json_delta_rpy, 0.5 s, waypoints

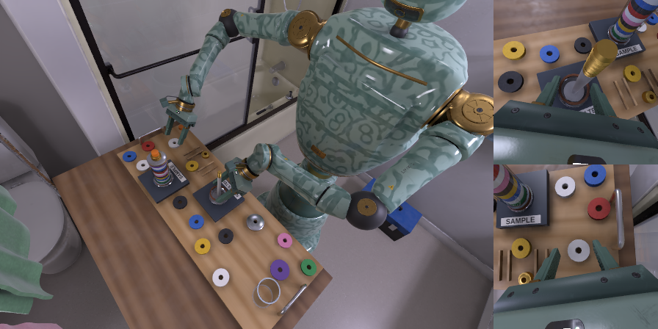R 466 -433 893, 52 10 -85, 17 -99 -1, 62. L 485 -129 909, 59 -32 -74, -50 -87 -3, 58. Base. Camera 734 177 1597, -46 -38 -80, -74 67 11

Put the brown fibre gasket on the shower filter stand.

{"right": {"position": {"x": 0.0, "y": -0.1, "z": 0.0}}, "left": {"position": {"x": -1.9, "y": -0.4, "z": -16.1}, "grip": 0.46}, "base": {"forward": 0.1, "left": -0.1, "turn_left": 0.0}}
